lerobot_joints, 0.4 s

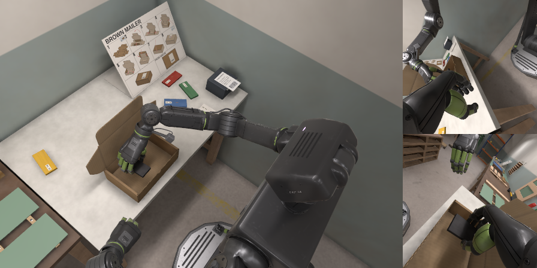R joints 57 8 -52 69 75 -77 -48, 512 49 905, 0 2 -100, -4 100 2, 43, tips 14 18 124, 22 76 126, 5 76 125, -13 73 121, -28 73 109. L joints 33 86 -54 125 100 -40 -70, 351 265 909, 33 1 -94, -1 100 1, 30, tips 15 -24 124, 21 -69 125, 4 -69 126, -13 -70 122, -28 -72 109. Torso joints 450. Base. Camera 123 365 1883, 24 -50 -83, -80 -59 13
{"right_j1.pos": 57.2, "right_j2.pos": 8.4, "right_j3.pos": -52.4, "right_j4.pos": 68.8, "right_j5.pos": 75.5, "right_j6.pos": -77.2, "right_j7.pos": -48.4, "right_grip.pos": 45, "right_thumb_x.pos": 14.1, "right_thumb_y.pos": 18.1, "right_thumb_z.pos": 124.4, "right_index_x.pos": 21.7, "right_index_y.pos": 75.6, "right_index_z.pos": 125.7, "right_middle_x.pos": 4.6, "right_middle_y.pos": 76.4, "right_middle_z.pos": 125.3, "right_ring_x.pos": -12.7, "right_ring_y.pos": 72.7, "right_ring_z.pos": 121.2, "right_little_x.pos": -27.7, "right_little_y.pos": 72.8, "right_little_z.pos": 109.2, "left_j1.pos": 33.0, "left_j2.pos": 85.7, "left_j3.pos": -54.5, "left_j4.pos": 125.4, "left_j5.pos": 99.8, "left_j6.pos": -39.6, "left_j7.pos": -70.4, "left_grip.pos": 31, "left_thumb_x.pos": 15.1, "left_thumb_y.pos": -24.2, "left_thumb_z.pos": 124.3, "left_index_x.pos": 21.1, "left_index_y.pos": -69.3, "left_index_z.pos": 125.3, "left_middle_x.pos": 3.8, "left_middle_y.pos": -69.2, "left_middle_z.pos": 125.5, "left_ring_x.pos": -12.6, "left_ring_y.pos": -70.1, "left_ring_z.pos": 122.0, "left_little_x.pos": -27.7, "left_little_y.pos": -72.2, "left_little_z.pos": 109.1, "t1.pos": 450.2, "forward.pos": 0.0, "left.pos": 0.0, "turn_left.pos": 0.0}

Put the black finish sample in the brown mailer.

{"right_j1.pos": 54.3, "right_j2.pos": 7.8, "right_j3.pos": -52.9, "right_j4.pos": 65.6, "right_j5.pos": 74.6, "right_j6.pos": -74.0, "right_j7.pos": -51.8, "right_grip.pos": 29, "right_thumb_x.pos": 15.2, "right_thumb_y.pos": 38.8, "right_thumb_z.pos": 120.3, "right_index_x.pos": 21.2, "right_index_y.pos": 63.7, "right_index_z.pos": 123.6, "right_middle_x.pos": 4.7, "right_middle_y.pos": 70.2, "right_middle_z.pos": 123.4, "right_ring_x.pos": -12.6, "right_ring_y.pos": 71.0, "right_ring_z.pos": 120.8, "right_little_x.pos": -27.8, "right_little_y.pos": 72.7, "right_little_z.pos": 109.2, "left_j1.pos": 33.0, "left_j2.pos": 85.7, "left_j3.pos": -54.5, "left_j4.pos": 125.4, "left_j5.pos": 99.8, "left_j6.pos": -39.7, "left_j7.pos": -70.4, "left_grip.pos": 31, "left_thumb_x.pos": 14.7, "left_thumb_y.pos": -23.5, "left_thumb_z.pos": 124.5, "left_index_x.pos": 21.1, "left_index_y.pos": -69.5, "left_index_z.pos": 125.3, "left_middle_x.pos": 3.8, "left_middle_y.pos": -69.2, "left_middle_z.pos": 125.6, "left_ring_x.pos": -12.6, "left_ring_y.pos": -70.5, "left_ring_z.pos": 121.2, "left_little_x.pos": -27.7, "left_little_y.pos": -71.6, "left_little_z.pos": 109.1, "t1.pos": 450.2, "forward.pos": 0.0, "left.pos": 0.0, "turn_left.pos": 0.0}
